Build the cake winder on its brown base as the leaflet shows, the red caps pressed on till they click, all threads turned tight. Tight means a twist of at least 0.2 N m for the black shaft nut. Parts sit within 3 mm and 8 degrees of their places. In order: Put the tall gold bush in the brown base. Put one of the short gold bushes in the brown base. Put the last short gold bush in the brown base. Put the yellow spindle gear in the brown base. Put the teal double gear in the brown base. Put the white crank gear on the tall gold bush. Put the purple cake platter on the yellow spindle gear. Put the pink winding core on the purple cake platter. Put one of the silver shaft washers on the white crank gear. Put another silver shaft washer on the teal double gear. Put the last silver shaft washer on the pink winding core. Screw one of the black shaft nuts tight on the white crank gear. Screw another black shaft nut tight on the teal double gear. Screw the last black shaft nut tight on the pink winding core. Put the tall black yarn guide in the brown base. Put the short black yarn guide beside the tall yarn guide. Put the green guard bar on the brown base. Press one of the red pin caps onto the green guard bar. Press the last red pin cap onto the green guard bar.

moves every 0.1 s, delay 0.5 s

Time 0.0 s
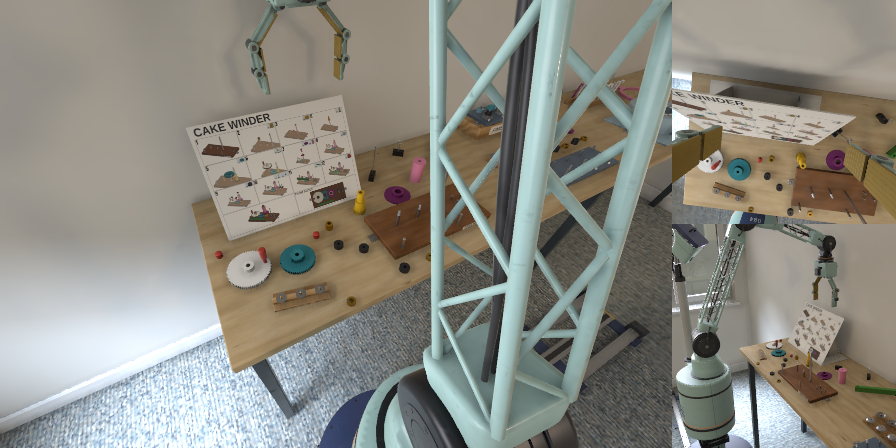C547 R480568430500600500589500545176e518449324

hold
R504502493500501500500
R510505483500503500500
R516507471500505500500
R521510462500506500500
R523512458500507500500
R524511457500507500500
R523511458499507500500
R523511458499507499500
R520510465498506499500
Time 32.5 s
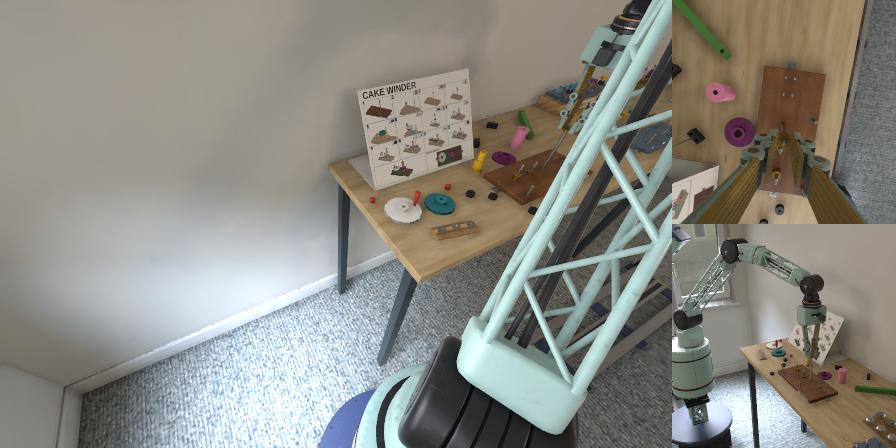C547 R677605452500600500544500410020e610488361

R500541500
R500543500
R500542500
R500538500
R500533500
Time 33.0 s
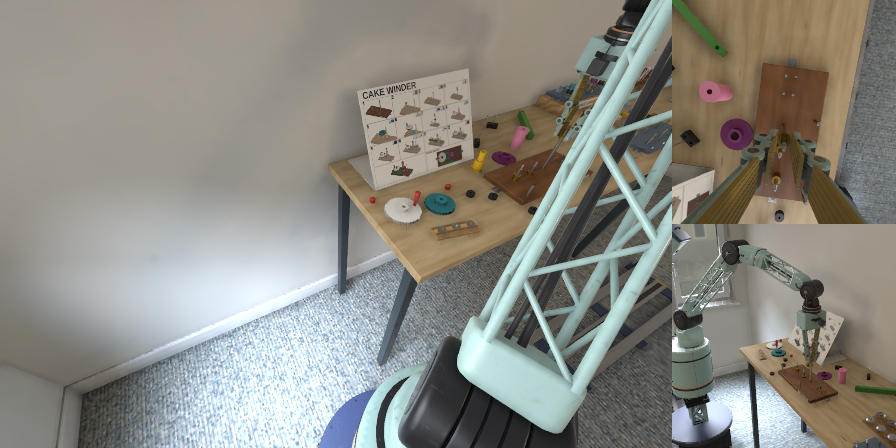C547 R677613452500600499544500410020e610490362

R500521499
R500512500501501499511
R500505500
R500501500500500500500
hold
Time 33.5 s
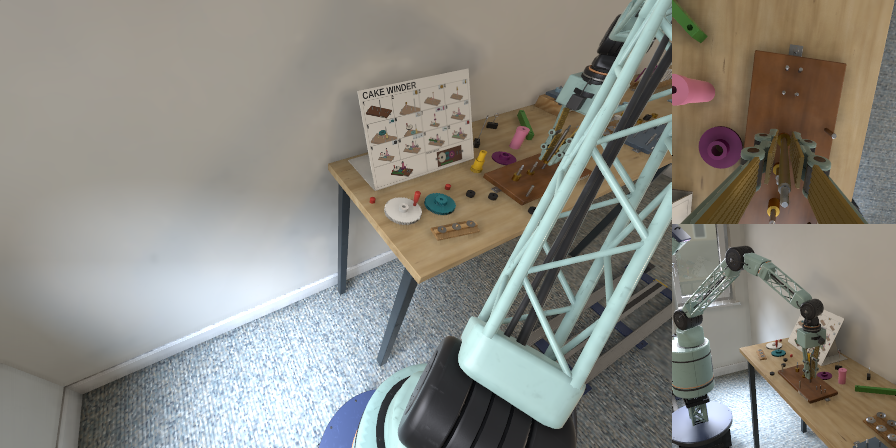C547 R677635452500600499544500410020e614497367

hold
hold
R500495500
R500487500
R500473500
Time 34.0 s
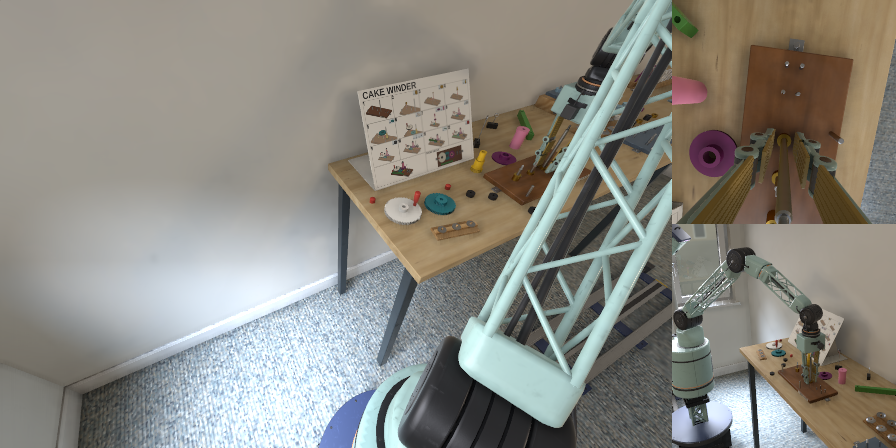C547 R677640452500600500544500410031e615499368

R500461500
R499452500
R499450500
R499452500
R499455500
R494459501
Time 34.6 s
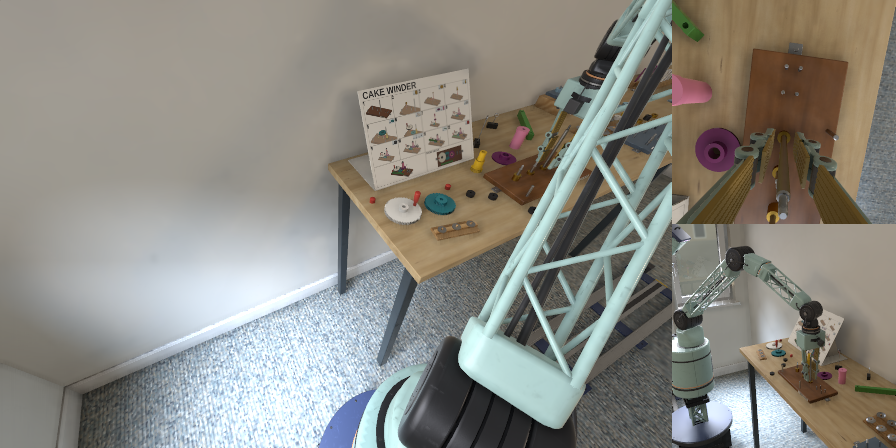C547 R677634452500600500544500410031e614497367

R487463501
R477473502
R469487503499500500509
R460501503
R454511503
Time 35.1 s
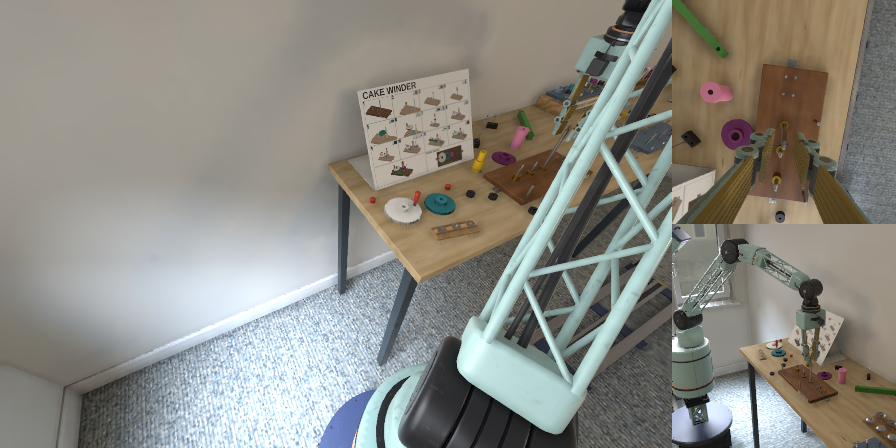C547 R677608452501600501544500410031e610488361

R453518503
R454523504
R456526504
R457528503
R458529503
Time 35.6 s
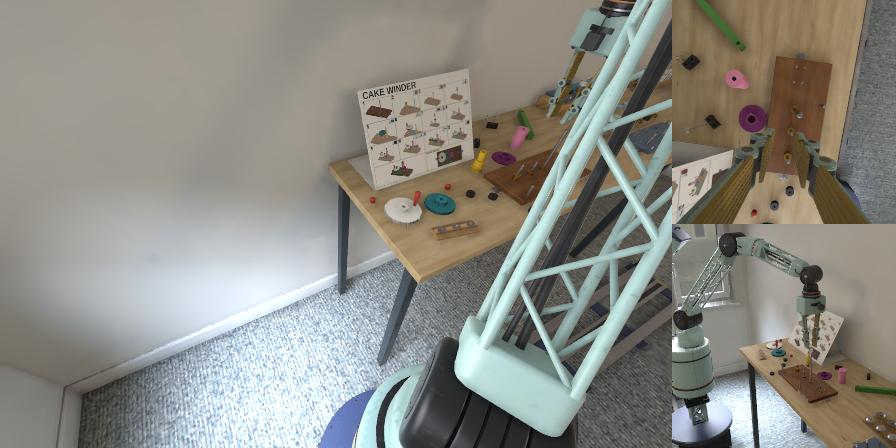C547 R663597453501600500544500410032e600480358

R459529503
R466523502
R474516502
R486508501
hold
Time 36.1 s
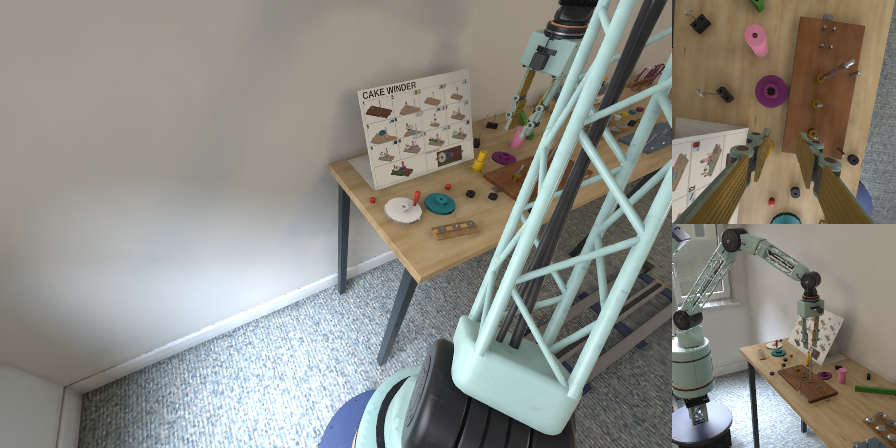C547 R636611455501600500544499410040e586476361

hold
hold
hold
hold
R500511500
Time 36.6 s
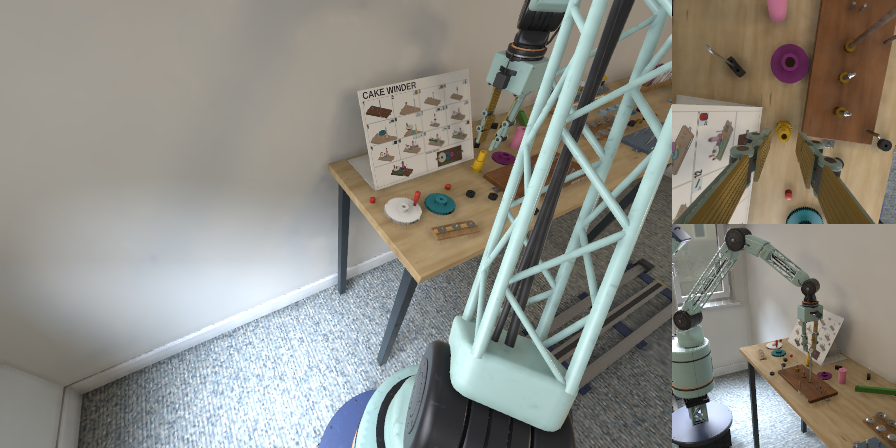C547 R622621456501600499544499410040e581476363

R500520499
R500523499
R500516500
R500513500
R500510500
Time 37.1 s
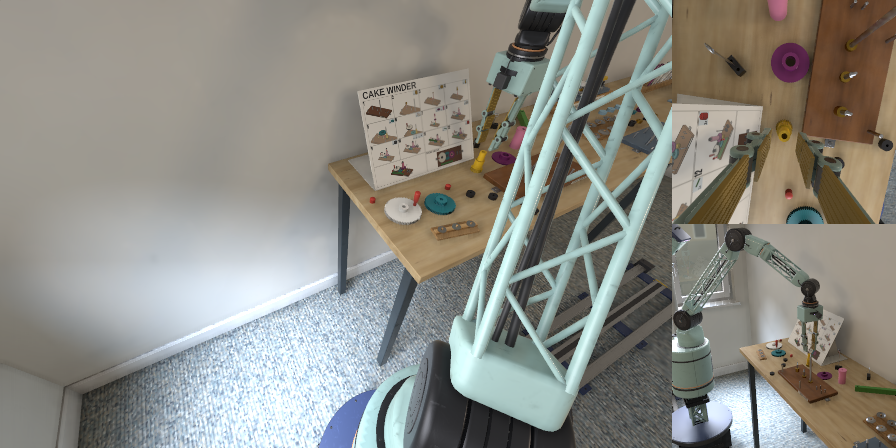C547 R622621457500600500544500410040e582477364

R500504500
R500501500
R500500500500500500469
hold
hold
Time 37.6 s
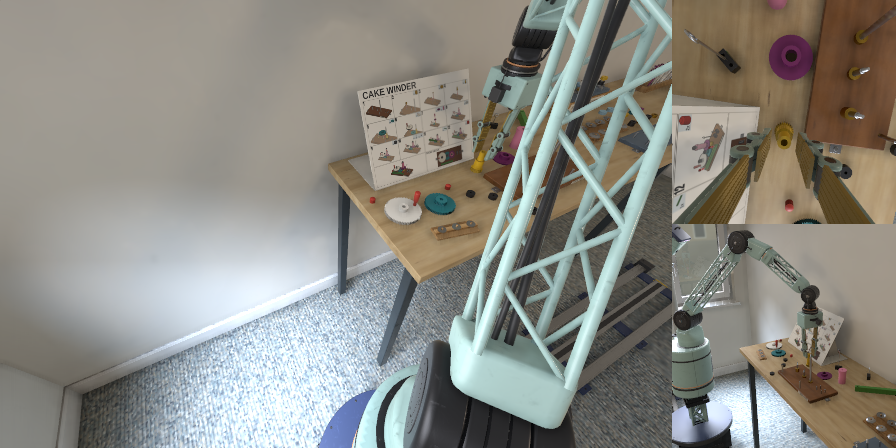C547 R622631456500600499544499410040e583480367

hold
hold
hold
hold
hold
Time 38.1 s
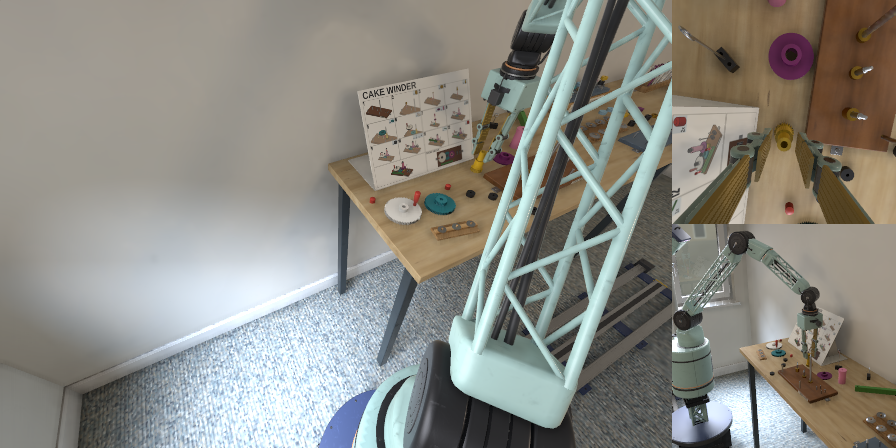C547 R622632456500600499544499410034e583480367

R500494500
R501486500
R508473499
R517463499
R525457498
R530456498
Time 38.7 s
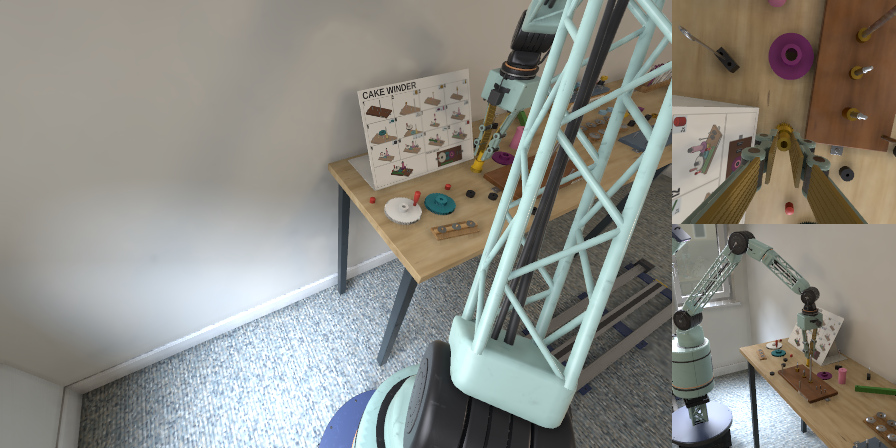C547 R622631456500600499544499410019e583480367

R534458498
R535459498
R537461497
R540463497
R543466498
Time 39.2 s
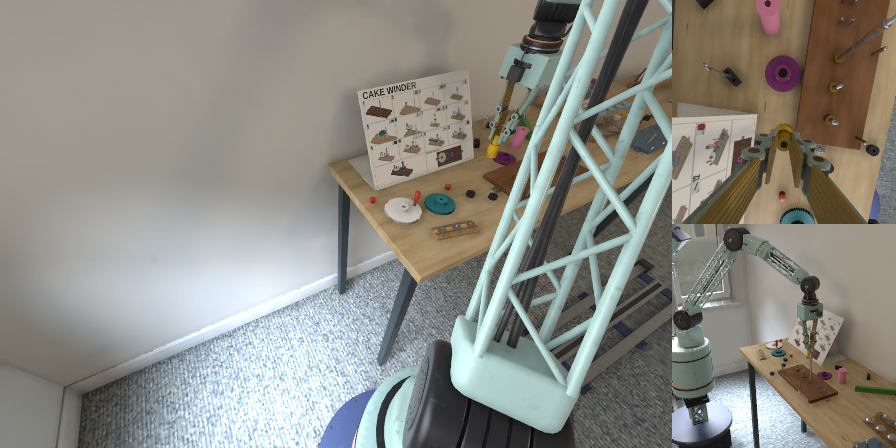C547 R630614456500600500544500410019e584476361

R545471498
R548479497
R550487497
R543497498
R533506498
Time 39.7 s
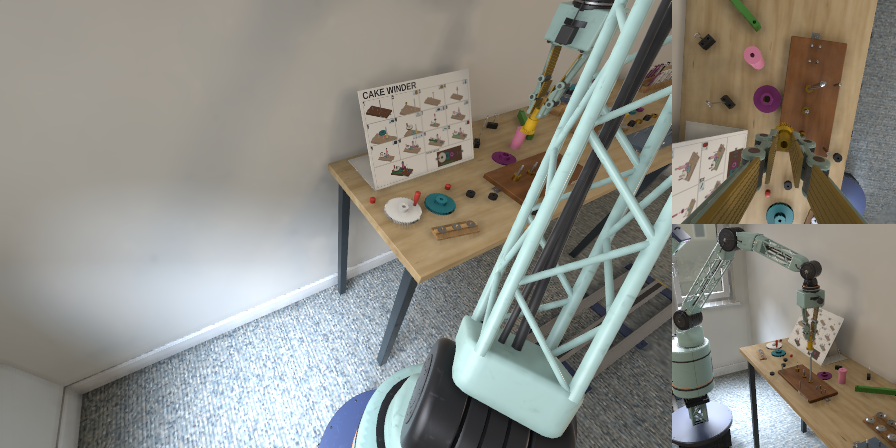C547 R650592454500600500544500410019e592475356

R518507499
hold
hold
hold
R500505500
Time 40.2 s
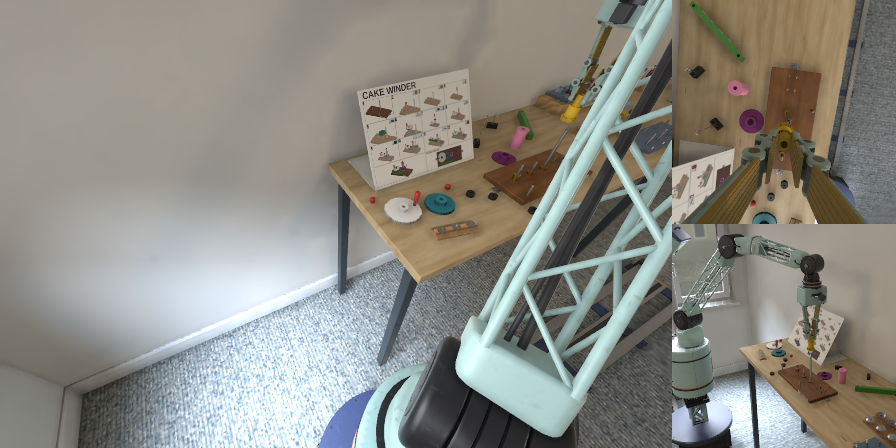C547 R674583452499600499544500410019e605483358

R500510500
R500512500
R500511500
R500510500
R500510500
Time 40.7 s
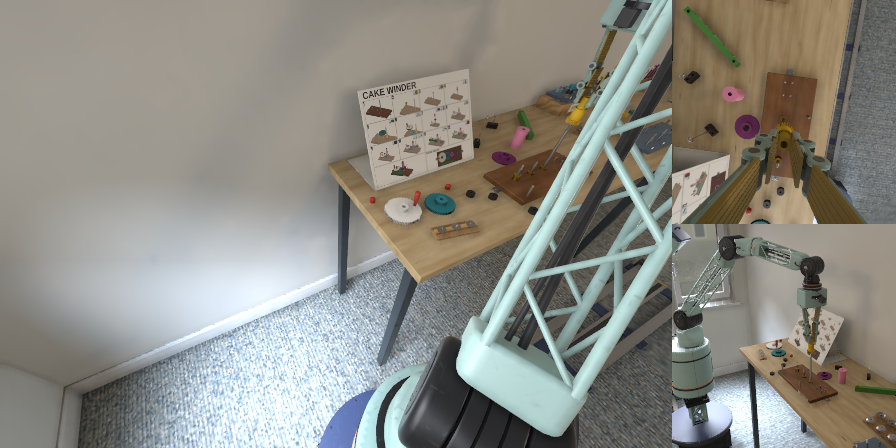C547 R677585452500600500544499410019e607485358

R500506500
hold
hold
R500513500
R500527500
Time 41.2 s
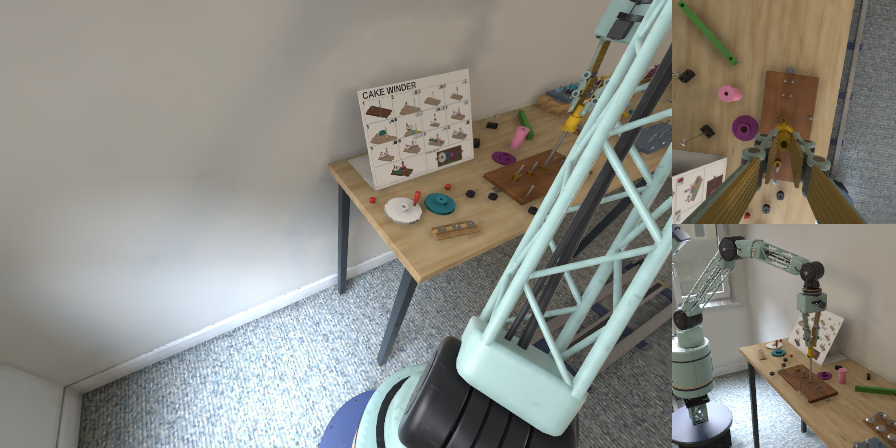C547 R677591452500600499544499410019e608485359

R501537500
R500539500
R500541500501500500500
R500540500
R500535499
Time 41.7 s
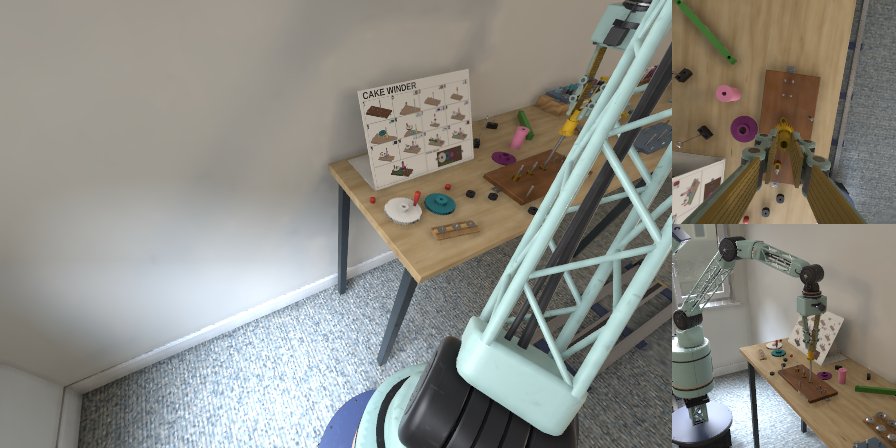C547 R677598452500600499544499410019e609487360

R500530500
R500519500
R500510500500500500511
R500504500
hold
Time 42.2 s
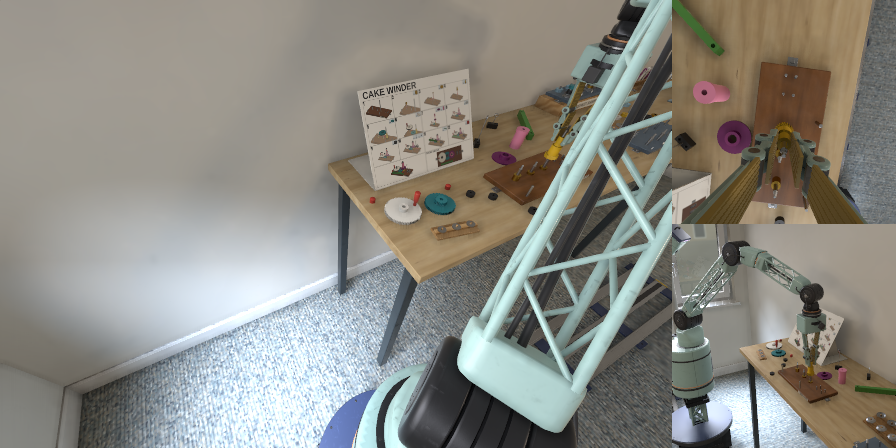C547 R677617452500600500544500410019e611491363

hold
hold
hold
hold
hold
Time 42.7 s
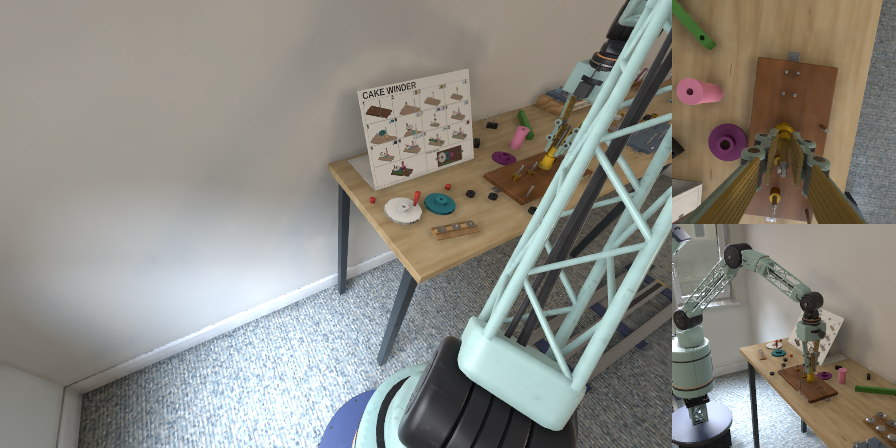C547 R677625452500600500544500410030e613494365

R500494500
R499488499
R494482497
R487480495500500500524
R475482490
R465489485
R458497482
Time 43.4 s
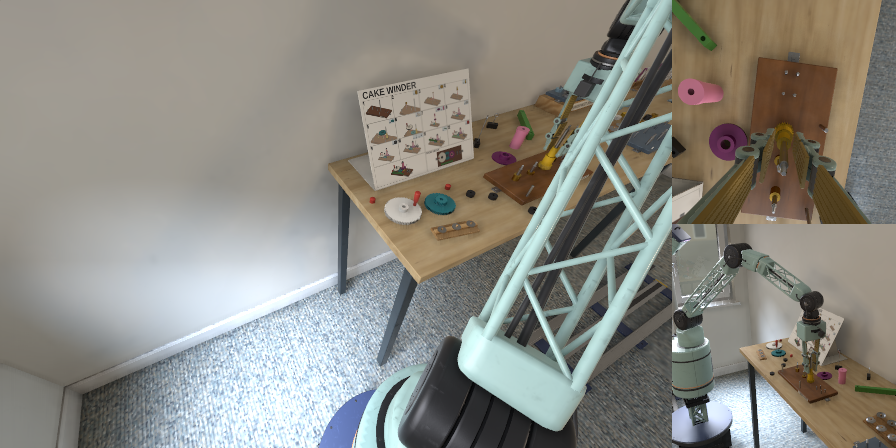C547 R677624452500600500544500410030e613494365

R454501481
R452505481
R453507480
R453509480499500501500
R454509480
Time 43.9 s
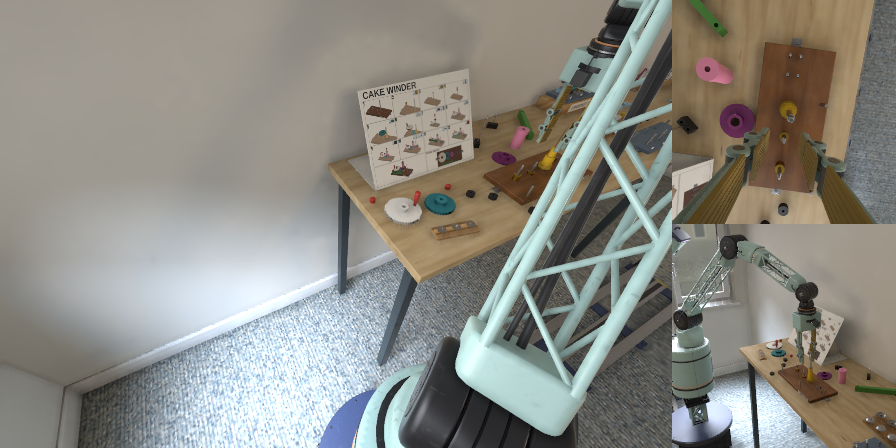C547 R665616447500600500544500410054e605484359

R454510481
R454511481
R454511481
R454511480
R454510480
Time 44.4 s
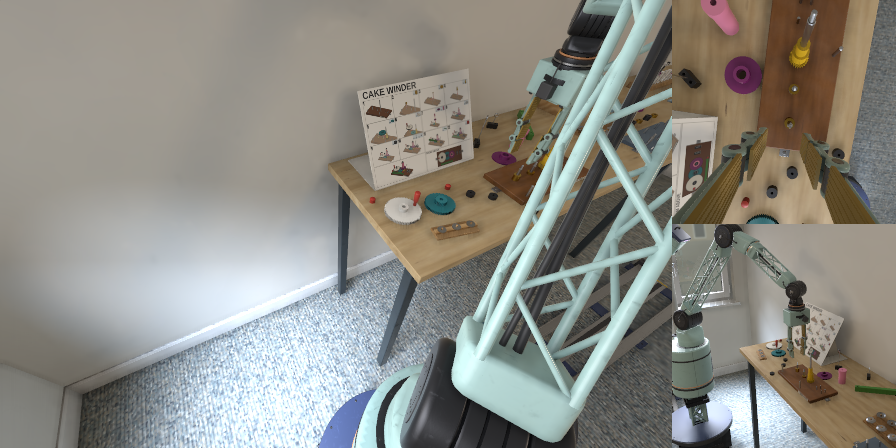C547 R639619437501600501544500410054e590471351

R454511481
R454510481
R454510481
R454509481
R455508481
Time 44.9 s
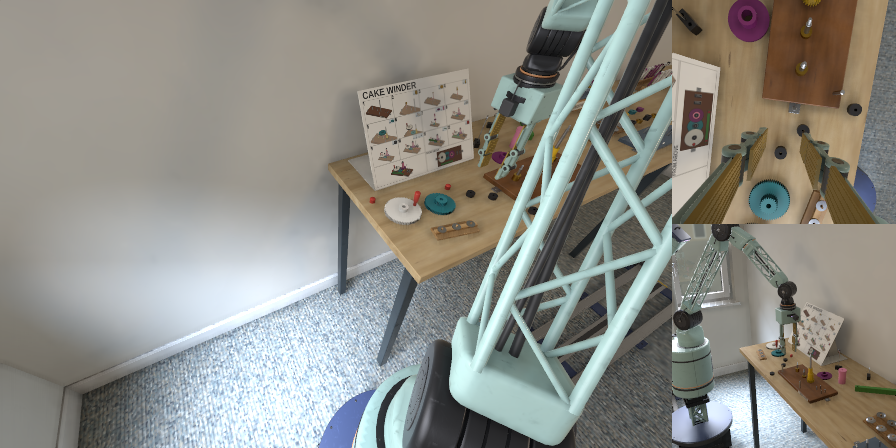C547 R614625426502600501543500410054e577463346

R462506484
R473504489
R486502494
R496501499
hold
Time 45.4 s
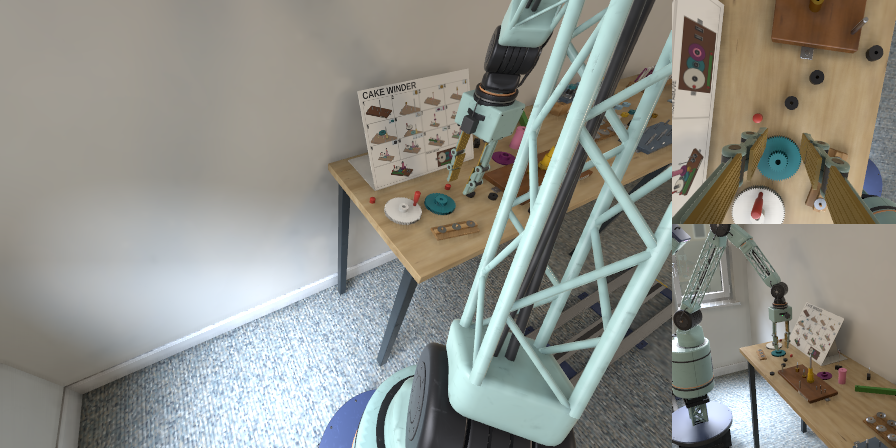C547 R589631416502600501544500410054e565458342

hold
hold
hold
R500500501
hold
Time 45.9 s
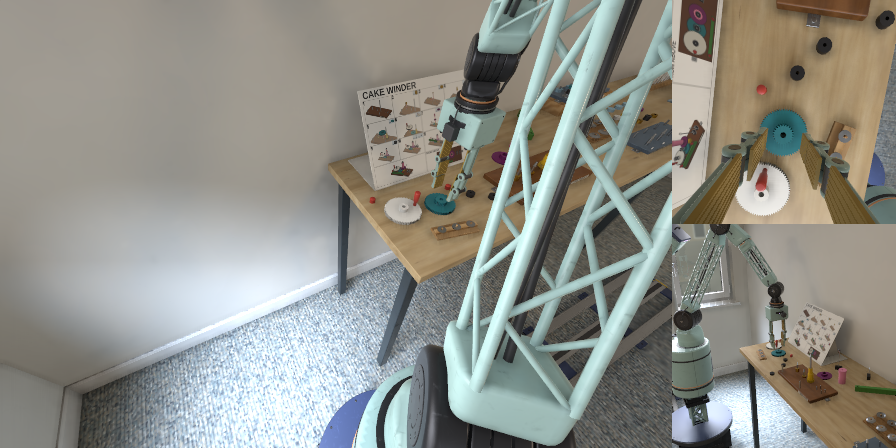C547 R579632411501600500544500410054e559456340

hold
hold
R500513500
R500524500
R500524501
R500514499
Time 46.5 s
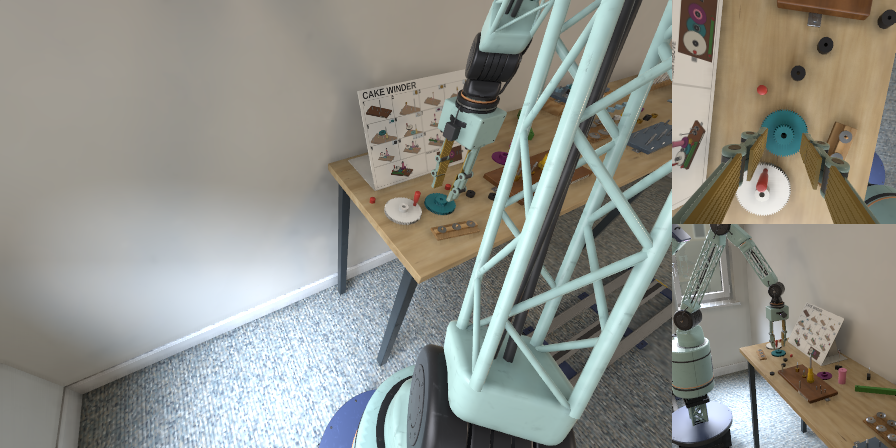C547 R579632412500600500544500410054e559456340

R500506500
R500502500
hold
R500500500500500500468
hold
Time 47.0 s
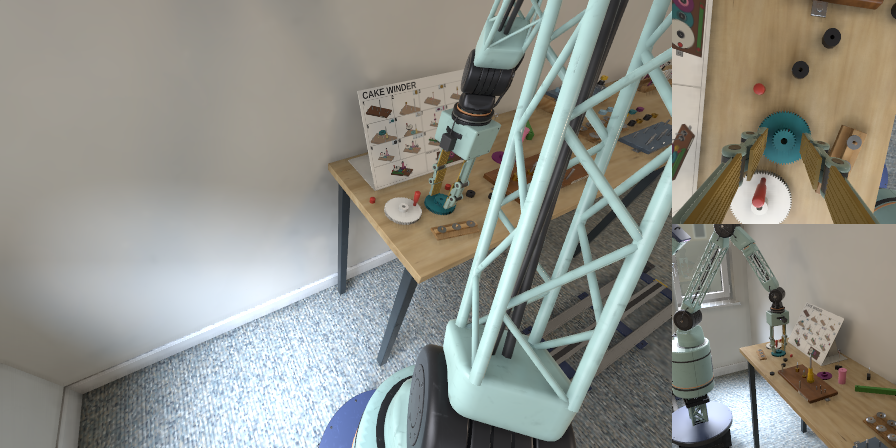C547 R579641412500600500544500410054e561460346

hold
hold
hold
hold
hold
hold
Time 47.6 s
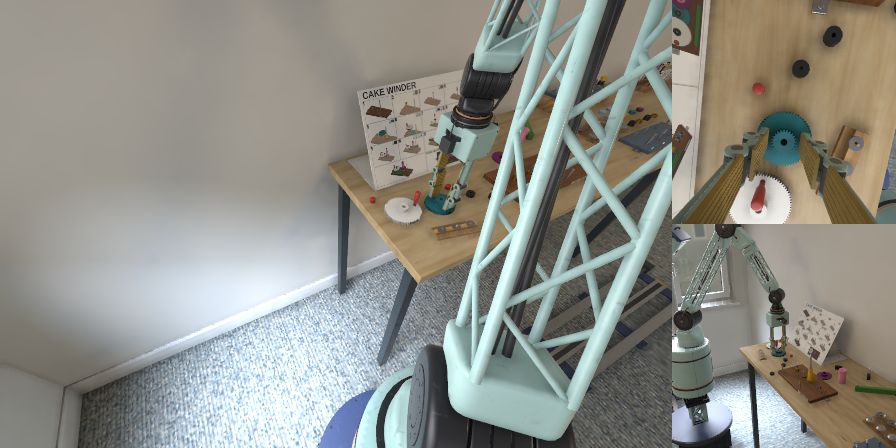C547 R579642412500600500544500410037e561460347

R500494500
R502488501
R511481504
R522477509
R535476514
R542478518
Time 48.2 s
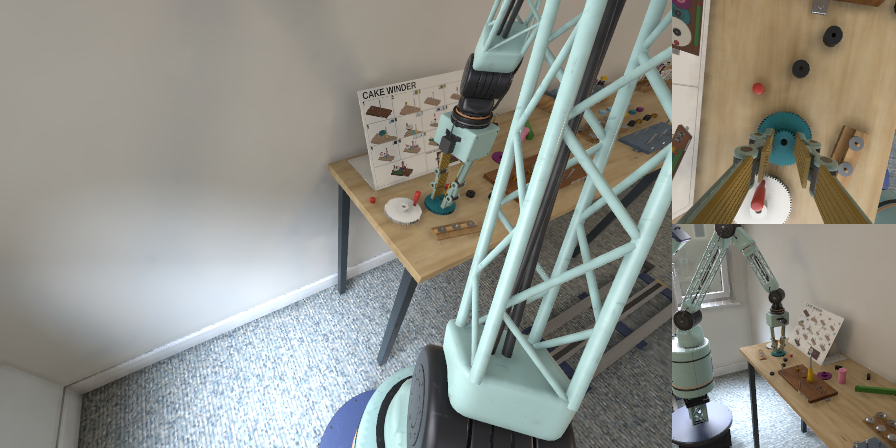C547 R579641412500600500544500410033e561460346

R547480519
R548481519
R548483519
R548484519
R548487520
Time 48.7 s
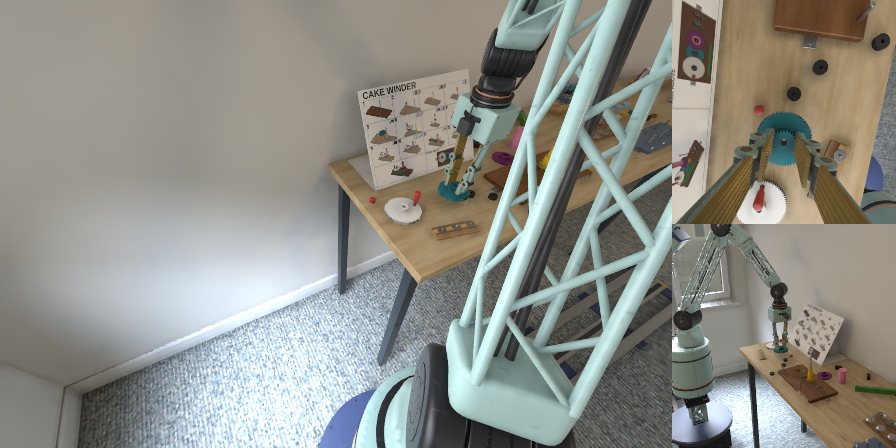C547 R593629417499600500544500410033e566458342

R550489521
R550491520
R550492520
R550495521
R550500521
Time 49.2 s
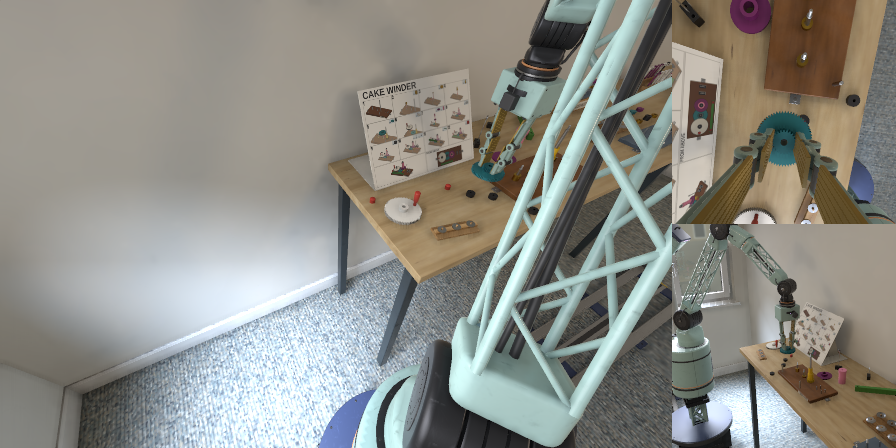C547 R619620428498600499544500410033e579463345

R550506520
R547511519
R537516515
R526518511
R513512506
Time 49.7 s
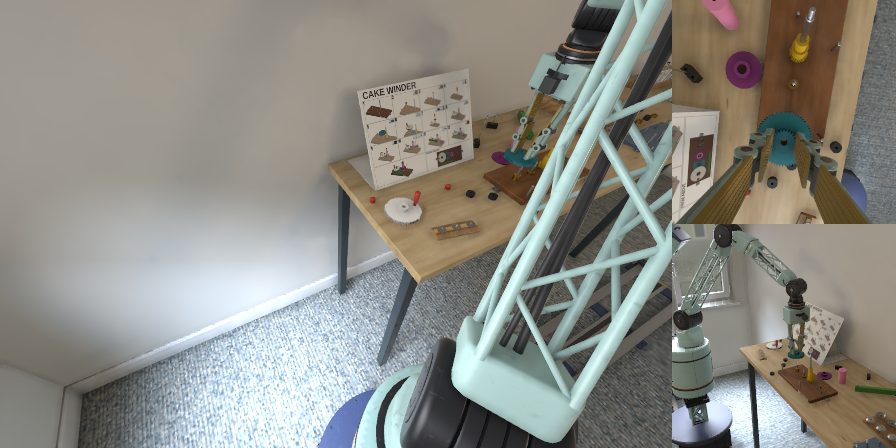C547 R643616437498600499544500410033e590470350

hold
hold
hold
hold
hold
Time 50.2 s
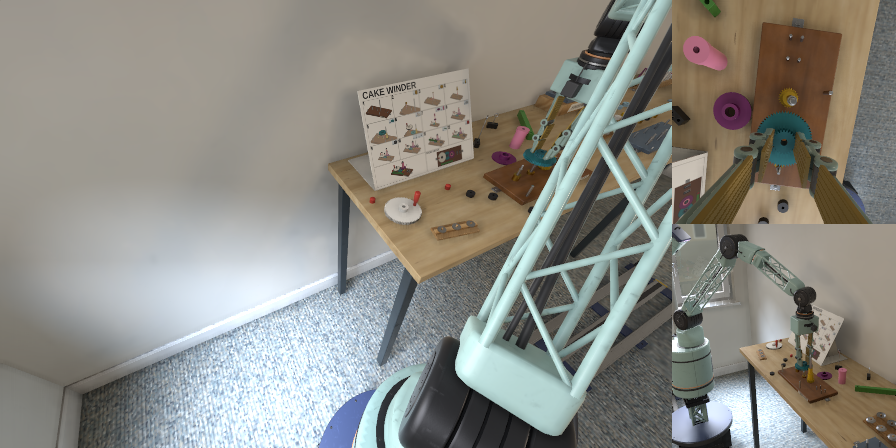C547 R663623445499600499544500410033e604483359

R500506500
R500510500
R500512500
R499510499
R500510500
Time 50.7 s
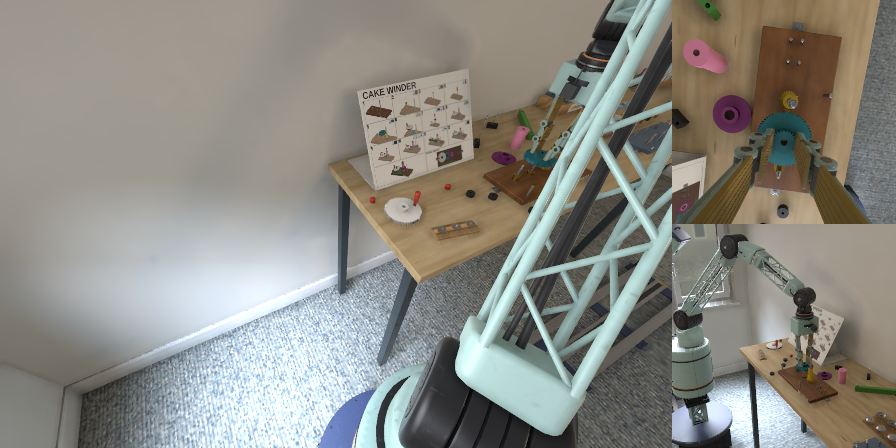C547 R663623445500600500544500410033e604483359

R500510500
R500506500
hold
hold
hold
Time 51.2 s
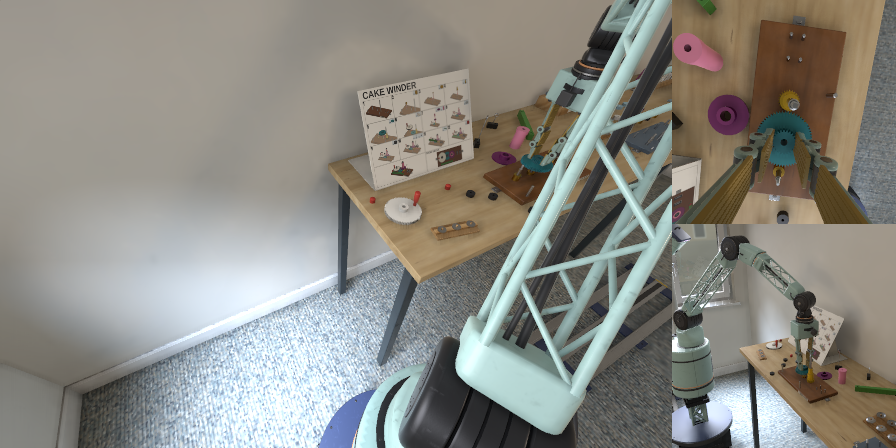C547 R663628445500600500544500410033e605485361

R500506500
R500512500
R500513500
R500508500500500500511
R500503500
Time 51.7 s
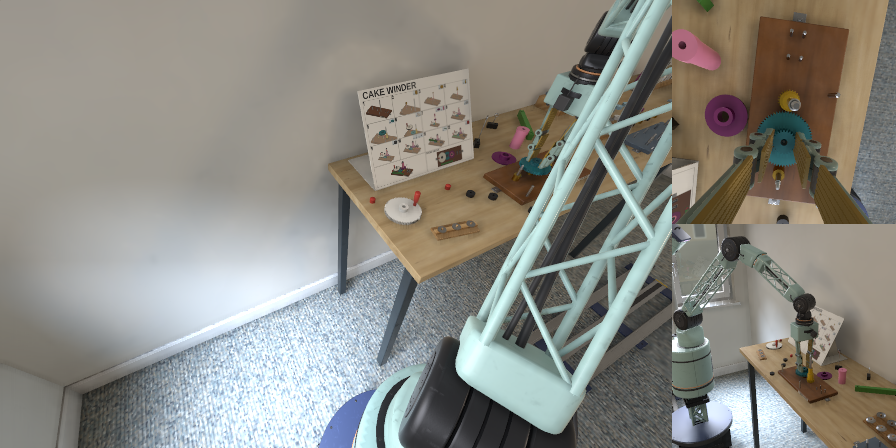C547 R663630445500600500544500410033e605486361

hold
hold
hold
hold
hold
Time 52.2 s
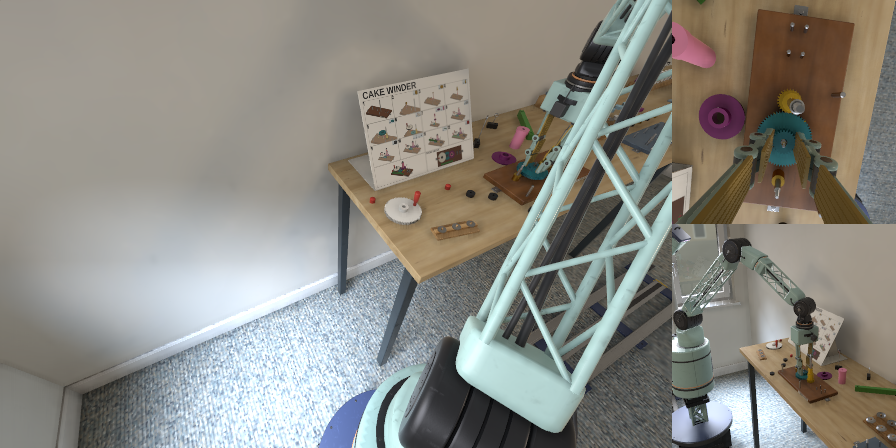C547 R663635445500600499544500410033e606488363

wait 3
R500494500
R499487500
R493478498
R486473495500500500504
R473473490
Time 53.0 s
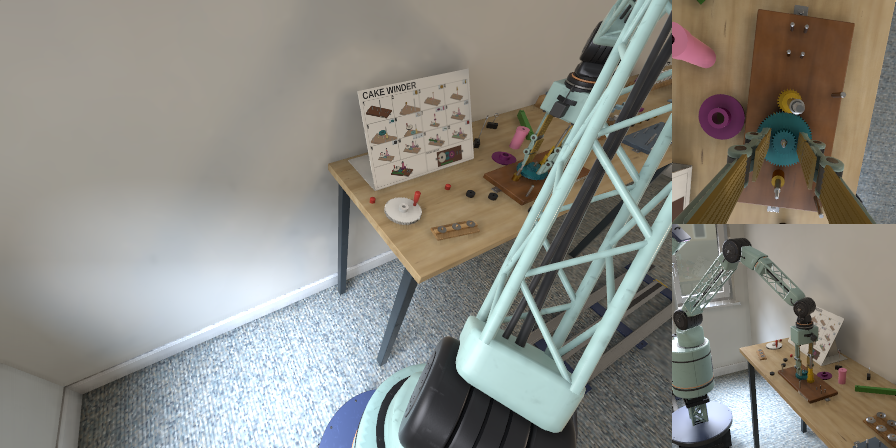C547 R663635445500600500544500410044e606488363

R463477486
R456483484
R453488483499499501500
R451492482
R451495482
